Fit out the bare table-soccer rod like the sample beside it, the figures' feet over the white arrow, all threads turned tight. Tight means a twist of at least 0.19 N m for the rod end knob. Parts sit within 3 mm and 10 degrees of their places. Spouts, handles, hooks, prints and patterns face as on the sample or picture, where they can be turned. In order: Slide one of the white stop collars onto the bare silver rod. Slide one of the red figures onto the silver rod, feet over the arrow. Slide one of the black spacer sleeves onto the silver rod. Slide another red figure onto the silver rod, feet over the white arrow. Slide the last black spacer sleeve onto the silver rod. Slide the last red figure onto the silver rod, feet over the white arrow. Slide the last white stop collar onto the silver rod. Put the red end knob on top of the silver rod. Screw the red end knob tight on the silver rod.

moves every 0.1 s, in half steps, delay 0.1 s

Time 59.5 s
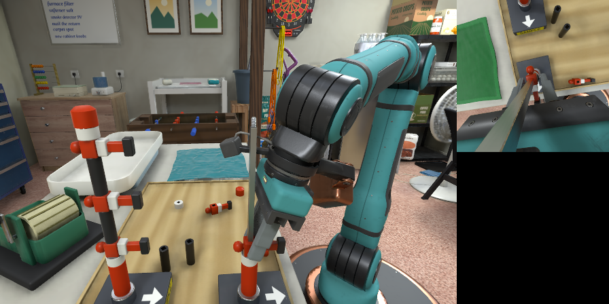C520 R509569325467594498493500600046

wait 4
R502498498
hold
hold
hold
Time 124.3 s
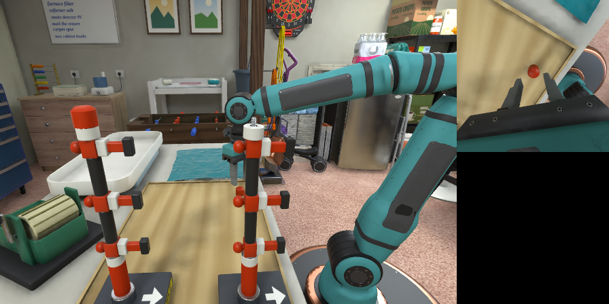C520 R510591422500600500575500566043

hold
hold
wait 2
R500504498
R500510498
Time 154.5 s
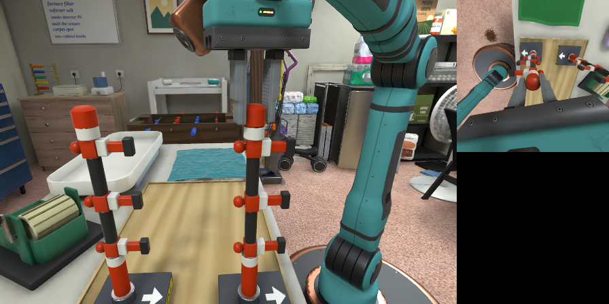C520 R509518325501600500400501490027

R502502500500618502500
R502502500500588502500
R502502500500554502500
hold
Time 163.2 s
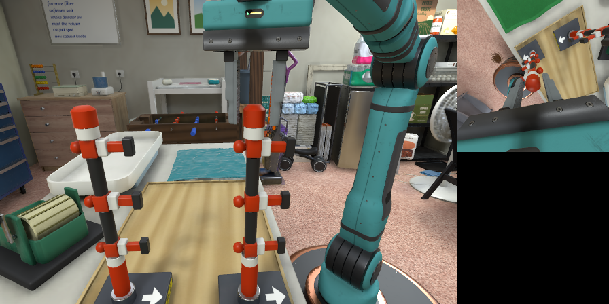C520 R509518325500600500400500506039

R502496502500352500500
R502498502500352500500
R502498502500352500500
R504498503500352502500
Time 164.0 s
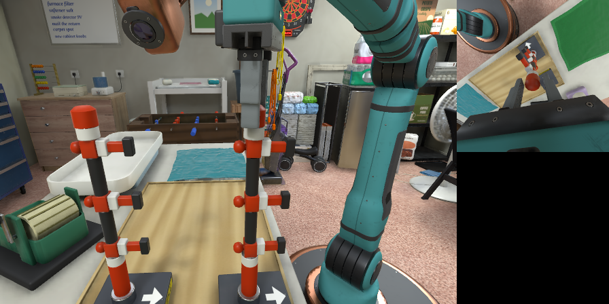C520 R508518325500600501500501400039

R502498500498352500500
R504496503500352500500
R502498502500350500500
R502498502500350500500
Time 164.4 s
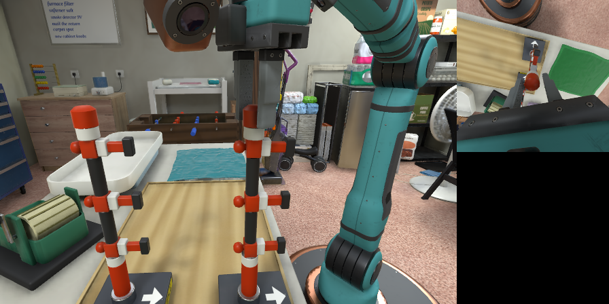C520 R509518325499600500570501429039

R502498502500350498500
R502498502500352498500
R502498502500352498500
R502498500500352500496
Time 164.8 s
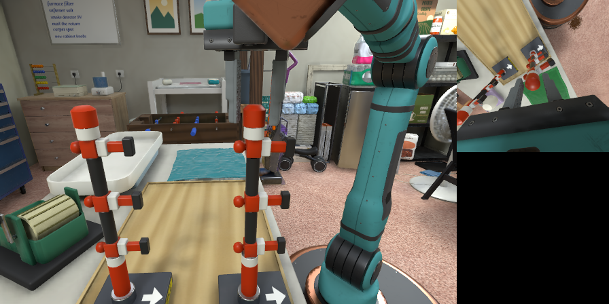C520 R508518325500600500600500498039

R502498500500352500500
R502498500500354500500
R502498502500370500500
R502498502500394500465
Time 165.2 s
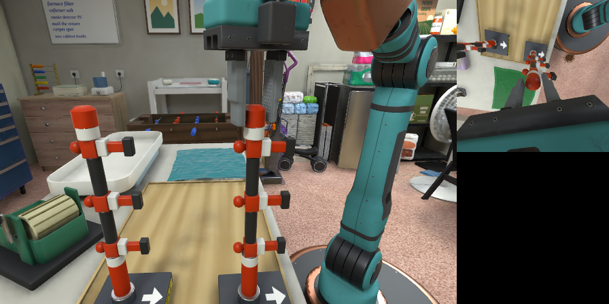C520 R508518325500600500574501567035

R502496502500430500500
hold
hold
hold
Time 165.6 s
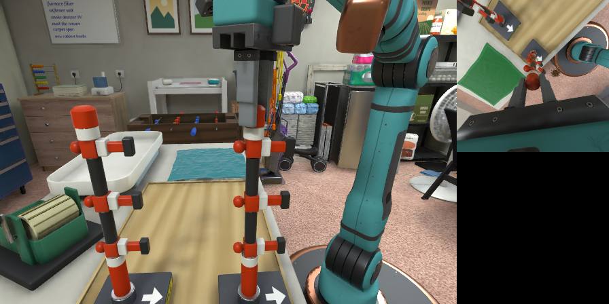C520 R509518325500600499551501586027

hold
hold
R502498502500514500500
R502498502500534500500
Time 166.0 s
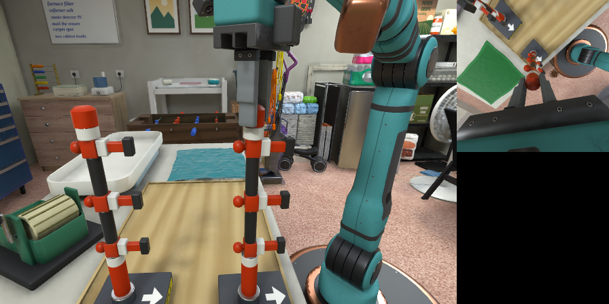C520 R509518325500600499552501586027

R502500502500568500500
R502502502500600500500
R502502502500628500500
R502502502500644498500
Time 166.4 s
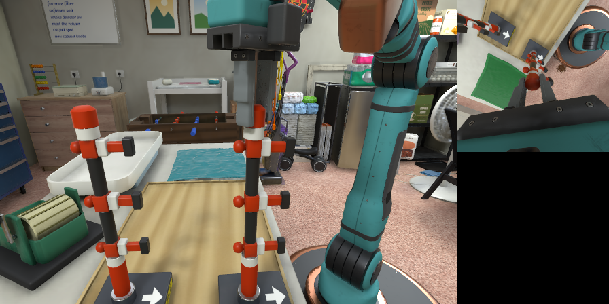C520 R509518325499600500586501551027

R502502502500652498500
R502502502500654500500
R502502502500656500500
R502502502498656500500
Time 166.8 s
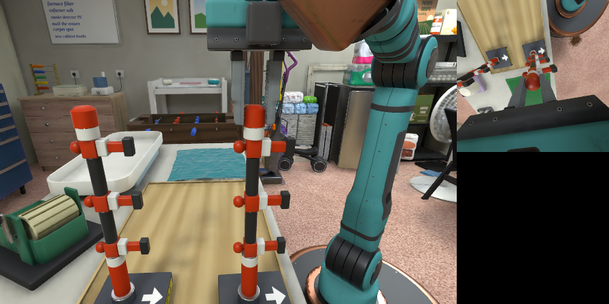C520 R508518325499600500597501475027

R502502502498658500500
R502502502498658500500
R504502503498658500500
R504502501498654500500
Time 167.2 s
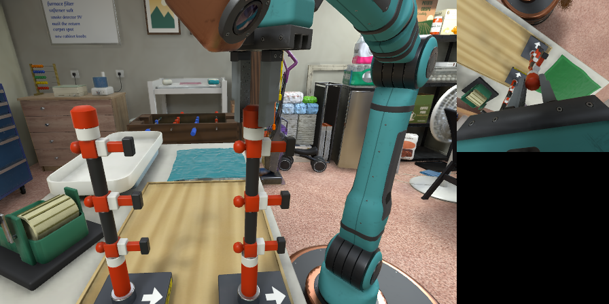C520 R508518325500600501558501418027

R504502501498636500500
R504502501498616500500
R504502501498596502500
R504502501498582502500
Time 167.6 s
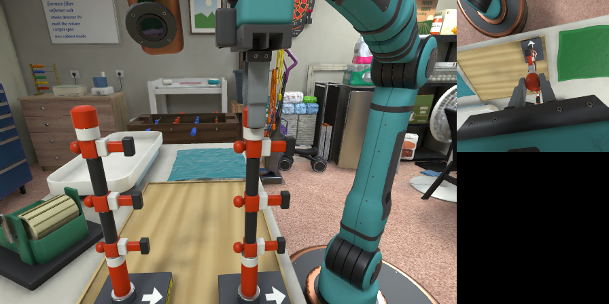C520 R508518325500600501491501400027

R504502501498574502500
R502502500498568502500
R502502500498568502500
R502502500498566502500
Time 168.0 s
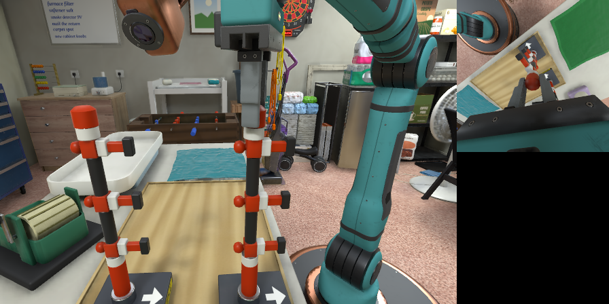C520 R508519325500600500457501410027

R502502500500566502500
R502502498500566502500
R502502498500566502500
R502502498500566502500
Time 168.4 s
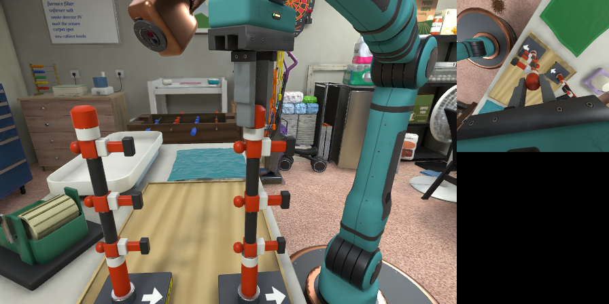C520 R508519325500600500433501426027

R502502498500566502500
R502502498500568502500
R502500498500568502500
R502500498500568502500
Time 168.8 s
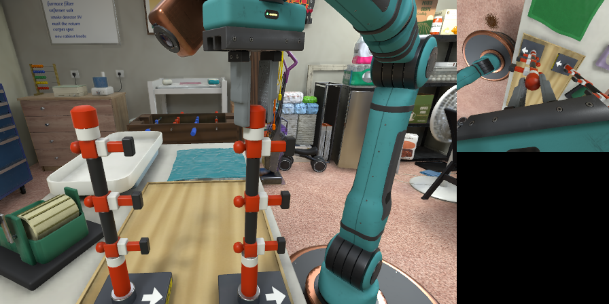C520 R508519325500600500412501452027

R502500498500566502500
R502500500500566502500
R502500500500566502500
R502500500500566502500
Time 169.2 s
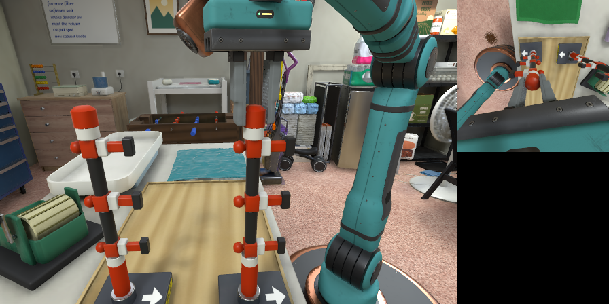C520 R509519325501600500401501488027

R502500498500566502500
R502500498500566502500
R502500498500566502500
R502500498500566502500
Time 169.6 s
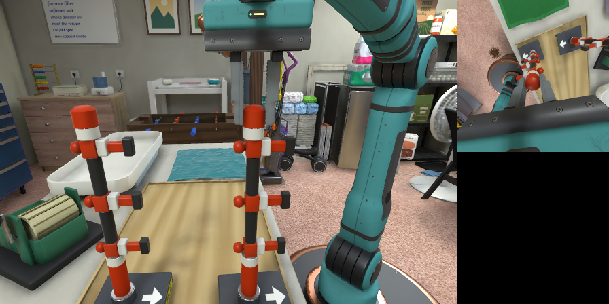C520 R509519325501600500402501521027

R502500500500560502500
R502500500500552502500
R500500500500536502500
R500500498500522502500
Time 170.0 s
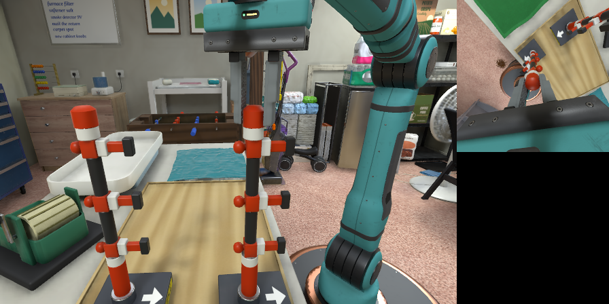C520 R509519325501600500410501544027

hold
hold
hold
hold
R500498500500478502512
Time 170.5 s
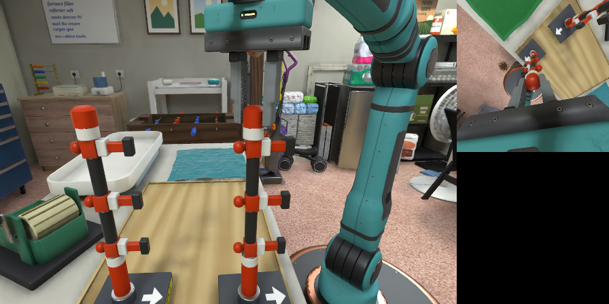C520 R509519325501600500412501547027

R500496500500452502500
R502496500500414502500
R504496501500386502500
R504496503500364502500
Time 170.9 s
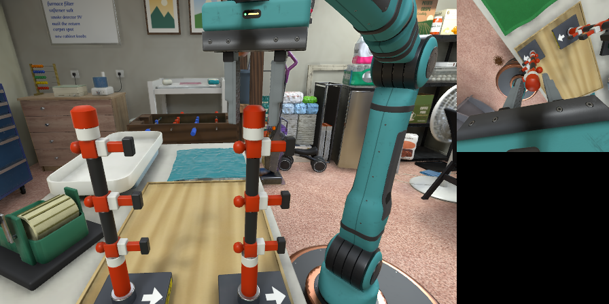C520 R509518325500600500400500506039

R502498502500354500500
R502498502500350500500
R502498502500350500500
R502498500500350502500
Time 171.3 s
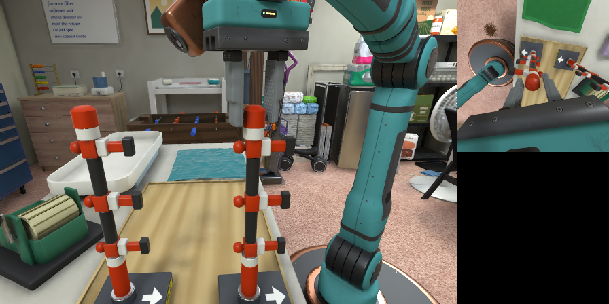C520 R508518325500600500418500442039

R502496500500350502500
R502498500500350502500
R502498502500350500500
R502498502500350500500
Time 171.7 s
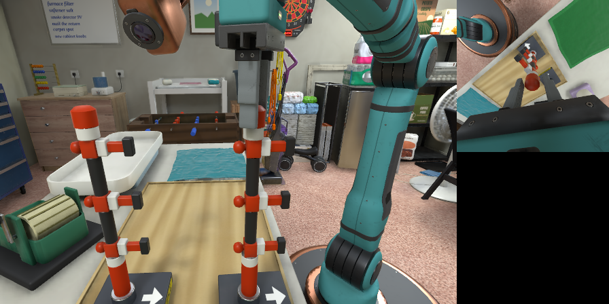C520 R508518325500600500493500400039

R502498502500350500500
R502498502500350500500
R504498503500350500500
R504498503500350500500
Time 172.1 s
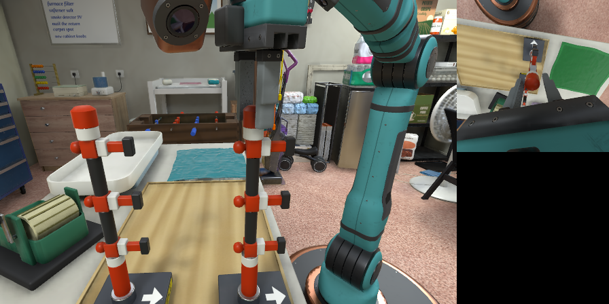C520 R508518325499600500557501418039

R502496502500350500500
R502496502500350498500
R502498502500350498500
R502498502500350498500
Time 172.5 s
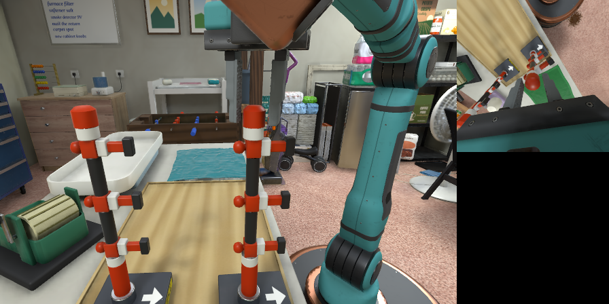C520 R509518325500600500600500492039

R502498502500350500500
R502498502500350500500
R502498500500350500500
R502498500500348500500
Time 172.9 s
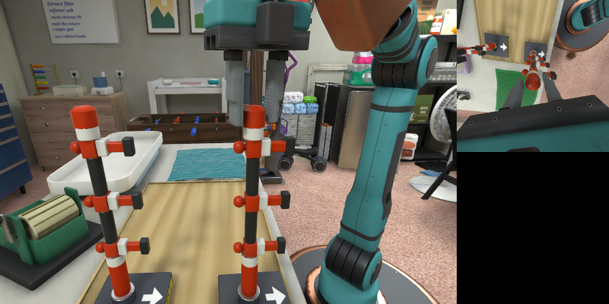C520 R508518325499600500582501557039

R502498500500348500496
R502498502502350500500
R502498502502354500500
R502498502502370500500
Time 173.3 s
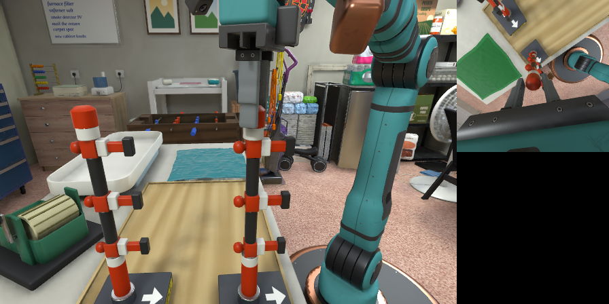C520 R508518325499600500509500600035

R502498500502392500465
R502498502500428500500
hold
R502498500
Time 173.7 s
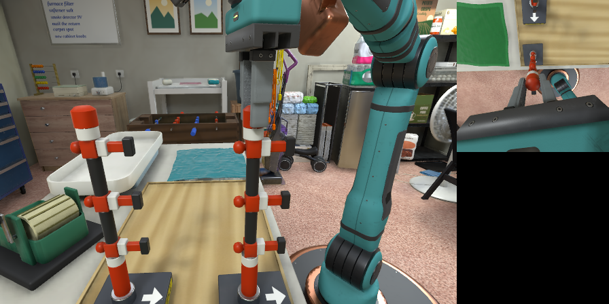C520 R508518325500600500471500596027

hold
hold
hold
R502498500502512500500
R504500501502526500500
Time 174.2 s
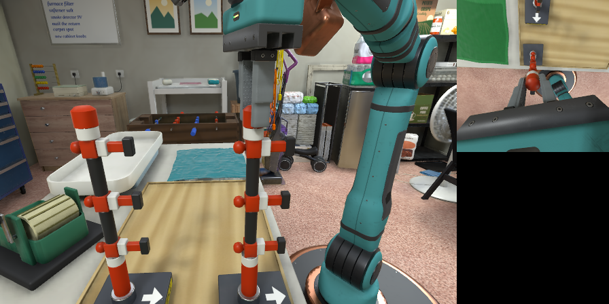C520 R508518325500600500472500596027

R504500501500544500500
R504502501500554500500
R504502501500562500500
R504502501500564500500
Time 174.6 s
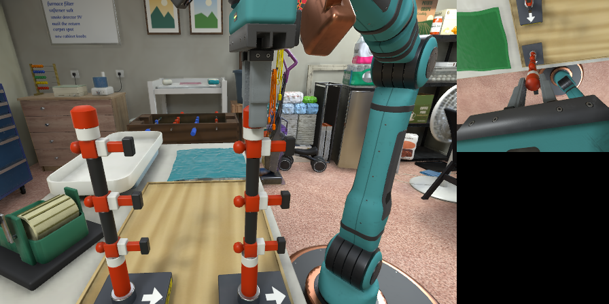C520 R508518325500600500494500600027

R502502500500566500500
R502502500500566500500
R502502500500566500500
R502502500500566500500
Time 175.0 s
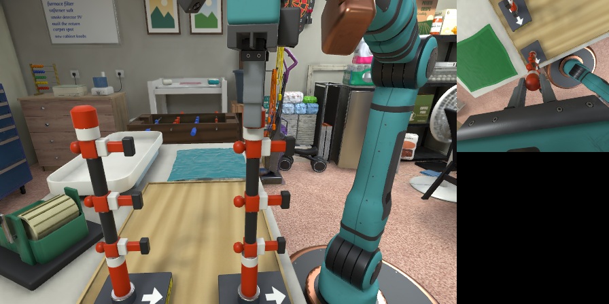C520 R508518325499600500532500595027

R502502500500566500500
R504502501500566500500
R504502501500566500500
R502502500500566500500
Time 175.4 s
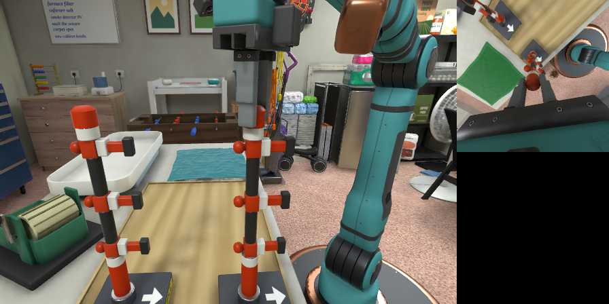C520 R508518325499600500558500581027

R502502500500566500500
R502502500500566500500
R502502500500566500500
R502502500500564500500
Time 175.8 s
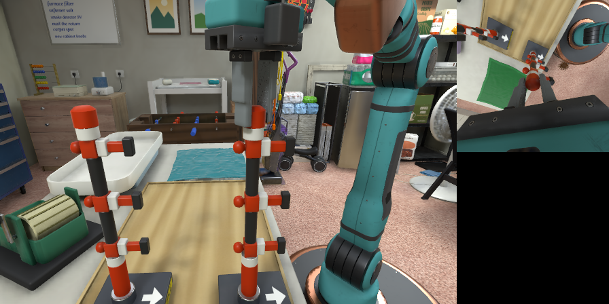C520 R508518325499600500582500558027

R502500500500554500500
R502498500500496500500
hold
hold
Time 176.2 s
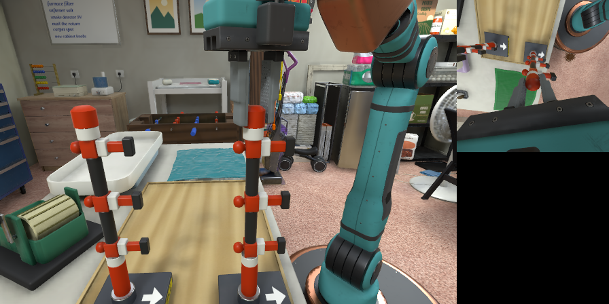C520 R508518325499600500588500548027

hold
hold
R502498500500502500500
R502498500500506500500
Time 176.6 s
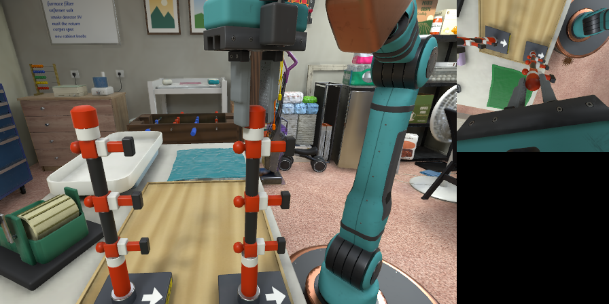C520 R508518325499600500586500552027

R502498500500514500500
R502498500500522500500
R502500500500530500500
R502500500500534500500
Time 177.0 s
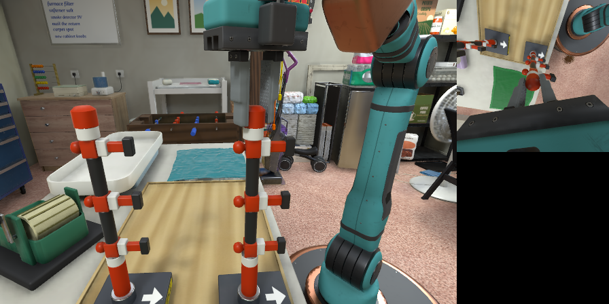C520 R508518325500600500591500542027

R502500500500534500500
R502500500500532500500
R502500500500524500500
R502500500500518500500
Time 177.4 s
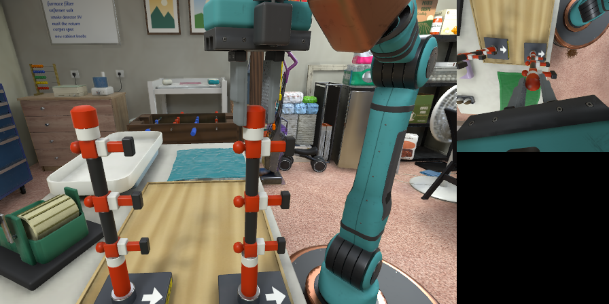C520 R508518325500600500596500529027

hold
hold
hold
hold
R502502500500504500514
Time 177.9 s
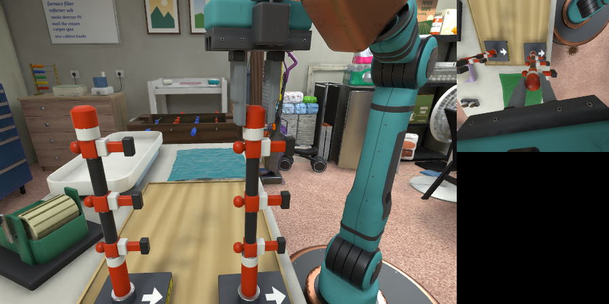C520 R508518325500600500597500526027

hold
hold
hold
hold
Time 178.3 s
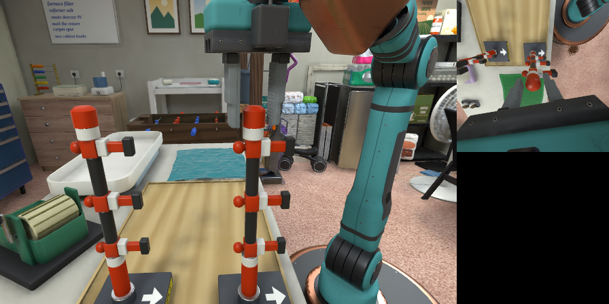C520 R508519325500600500597500525041

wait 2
R502484502500500500529
R502468502
R502438502
R502414500500502500500
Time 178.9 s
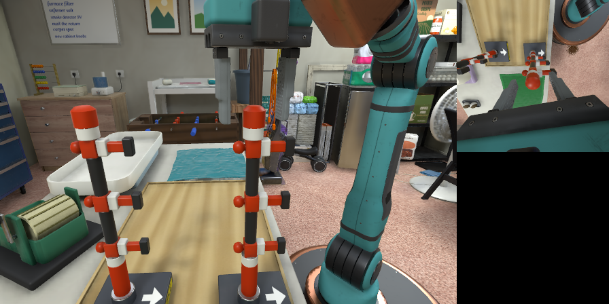C520 R508514325500600500597500525070

R504398501
R502396500
R502414502
R502436502
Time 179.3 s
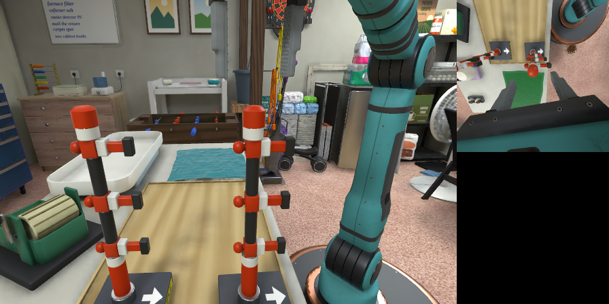C520 R508500325500600500597500524070

R502462502
hold
hold
hold
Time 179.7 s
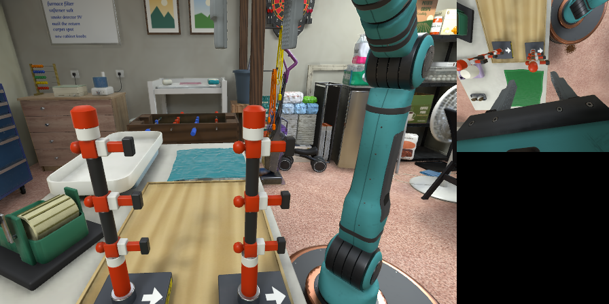C520 R508497325500600501597500524070

hold
hold
hold
hold
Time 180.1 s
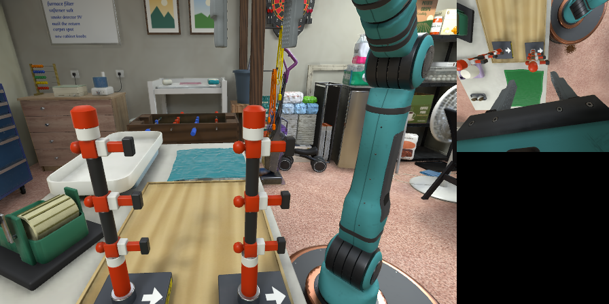C520 R508496325500600501597500524070

hold
hold
hold
hold
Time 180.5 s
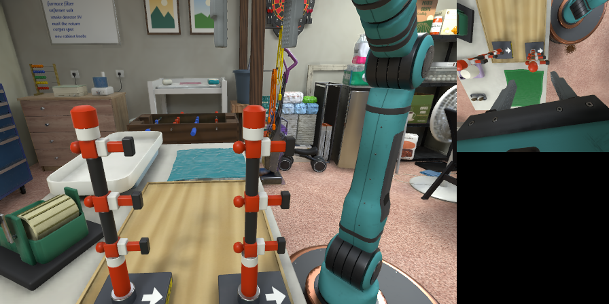C520 R508496325500600501597500524070

done
